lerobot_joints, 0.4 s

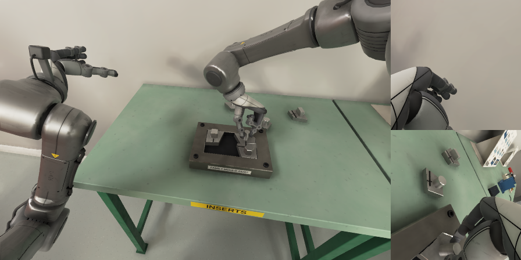R joints 111 36 -120 78 -71 93 -59, 590 -164 65, -34 -1 -94, 20 -98 -6, 6, tips 16 35 134, 18 66 136, 7 48 67, -12 47 60. L joints 32 28 -8 143 -4 -92 105, 601 264 302, 83 -50 -23, -54 -83 -16, 104, tips 9 10 133, 25 -112 135, 7 -113 135, -11 -113 131. Torso joints 642. Base. Camera 138 2 487, 74 1 -67, 2 -100 0
{"right_j1.pos": 110.8, "right_j2.pos": 35.7, "right_j3.pos": -120.5, "right_j4.pos": 78.1, "right_j5.pos": -70.8, "right_j6.pos": 93.4, "right_j7.pos": -58.8, "right_grip.pos": 6, "right_thumb_x.pos": 16.0, "right_thumb_y.pos": 34.8, "right_thumb_z.pos": 133.8, "right_index_x.pos": 18.3, "right_index_y.pos": 66.2, "right_index_z.pos": 135.6, "right_middle_x.pos": 7.3, "right_middle_y.pos": 48.3, "right_middle_z.pos": 67.5, "right_ring_x.pos": -11.5, "right_ring_y.pos": 47.1, "right_ring_z.pos": 60.0, "left_j1.pos": 32.1, "left_j2.pos": 28.1, "left_j3.pos": -8.3, "left_j4.pos": 143.5, "left_j5.pos": -3.7, "left_j6.pos": -92.0, "left_j7.pos": 105.4, "left_grip.pos": 100, "left_thumb_x.pos": 8.8, "left_thumb_y.pos": 9.9, "left_thumb_z.pos": 133.1, "left_index_x.pos": 24.9, "left_index_y.pos": -112.5, "left_index_z.pos": 134.8, "left_middle_x.pos": 6.5, "left_middle_y.pos": -112.5, "left_middle_z.pos": 135.3, "left_ring_x.pos": -11.3, "left_ring_y.pos": -113.2, "left_ring_z.pos": 131.3, "t1.pos": 642.1, "forward.pos": 0.0, "left.pos": 0.0, "turn_left.pos": 0.0}

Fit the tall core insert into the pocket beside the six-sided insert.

{"right_j1.pos": 114.1, "right_j2.pos": 38.1, "right_j3.pos": -119.6, "right_j4.pos": 79.7, "right_j5.pos": -71.4, "right_j6.pos": 94.9, "right_j7.pos": -60.5, "right_grip.pos": 10, "right_thumb_x.pos": 15.8, "right_thumb_y.pos": 31.8, "right_thumb_z.pos": 133.0, "right_index_x.pos": 16.5, "right_index_y.pos": 70.4, "right_index_z.pos": 134.8, "right_middle_x.pos": 7.3, "right_middle_y.pos": 48.3, "right_middle_z.pos": 67.9, "right_ring_x.pos": -11.1, "right_ring_y.pos": 46.5, "right_ring_z.pos": 60.1, "left_j1.pos": 32.2, "left_j2.pos": 28.1, "left_j3.pos": -8.3, "left_j4.pos": 143.6, "left_j5.pos": -3.7, "left_j6.pos": -92.2, "left_j7.pos": 105.4, "left_grip.pos": 100, "left_thumb_x.pos": 8.8, "left_thumb_y.pos": 9.9, "left_thumb_z.pos": 133.1, "left_index_x.pos": 24.9, "left_index_y.pos": -112.5, "left_index_z.pos": 134.8, "left_middle_x.pos": 6.5, "left_middle_y.pos": -112.5, "left_middle_z.pos": 135.3, "left_ring_x.pos": -11.3, "left_ring_y.pos": -113.2, "left_ring_z.pos": 131.3, "t1.pos": 642.0, "forward.pos": 0.0, "left.pos": -0.1, "turn_left.pos": 0.0}
